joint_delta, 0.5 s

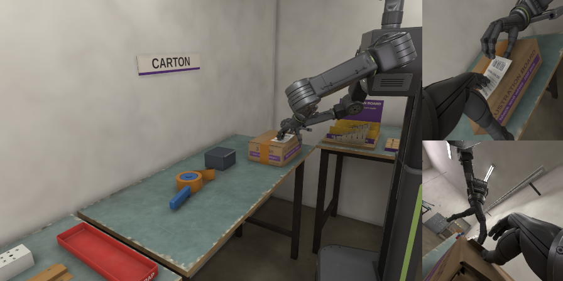R joints 2 29 -16 74 -42 74 66, 416 -146 134, 25 86 -45, 12 44 89, 29, tips 13 17 104, 17 58 105, 3 59 105, -11 59 102, -23 61 92. L joints 66 22 -109 110 23 -61 75, 391 -42 114, -3 2 -100, -81 59 3, 81, tips 13 19 99, 18 -97 99, 3 -98 101, -10 -98 98, -24 -95 80. Torso joints 858. Base. Camera 294 1262 531, 35 -89 -30, -93 -35 -4

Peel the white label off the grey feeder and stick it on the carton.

R492572470496582516469503t500497501i500500500m500500500r500500501l500500500 L501488499484526501491500t500500500i500500500m500502501r500500500l500500500 T499 B500500500
